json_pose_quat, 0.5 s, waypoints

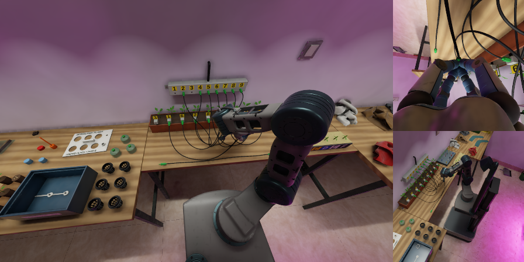R 432 -179 158, 18 -59 -78, 84 -32 44, 0, tips 0 -11 160, 15 0 160, 0 7 158, -10 0 158. Base. Head -8 50. Camera 16 152 724, 64 -9 -77, -14 -99 0
{"arm": {"position": [0.432, -0.179, 0.158], "rotation": [0.319, 0.808, 0.489, -0.080], "gripper": 0.000, "thumb": [0.000, -0.011, 0.160], "index": [0.015, 0.000, 0.160], "middle": [0.000, 0.007, 0.158], "ring": [-0.010, 0.000, 0.158]}, "base": [0.000, 0.000, 0.000], "head": [-0.141, 0.872]}

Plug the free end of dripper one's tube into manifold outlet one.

{"arm": {"position": [0.470, -0.073, 0.202], "rotation": [0.325, 0.725, 0.606, -0.033], "thumb": [0.000, 0.019, 0.141], "index": [-0.025, 0.000, 0.132], "middle": [0.000, -0.026, 0.133], "ring": [0.025, 0.000, 0.132]}}
